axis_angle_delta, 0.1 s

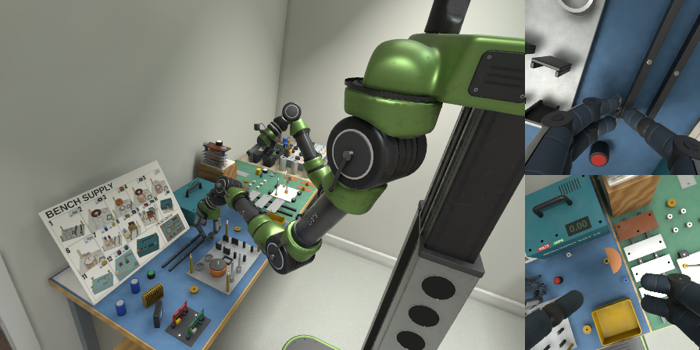R 532 -269 1064, 37 -4 -93, -27 -96 -6, 52, tips 0 -36 132, 12 34 133, -12 34 133. L 584 -12 826, 1 0 -100, 96 27 0, 5, tips 0 20 145, 12 -2 145, -12 -3 145. Base. Camera 67 709 1556, 36 -81 -46, -89 -44 9

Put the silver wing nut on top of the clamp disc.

right position: 0.0 0.0 0.0; gripper: 5.3; thumb: 0.0 0.0 0.0; index: 0.0 0.1 0.0; middle: 0.0 0.1 0.0
left position: -0.1 0.0 0.0; rotation: 0.12 0.86 0.50 0.1; gripper: 0.1; thumb: 0.0 -0.4 -0.1; index: 0.0 -0.1 0.0; middle: 0.0 -0.1 0.0
base: 0.0 0.0 0.0
